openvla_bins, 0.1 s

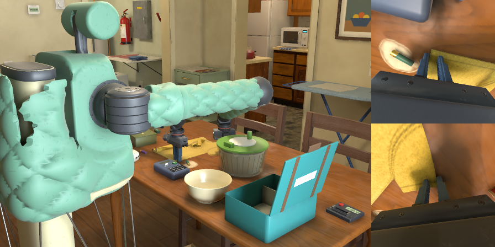R 198 146 1994, 1 96 28, 99 -5 13, 18. L -40 174 1908, 1 96 29, -62 -22 75, 20. Base. Camera 720, -1 -96 -28

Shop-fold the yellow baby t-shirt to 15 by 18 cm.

128 128 128 128 128 128 41 128 128 128 128 128 128 40 128 128 128
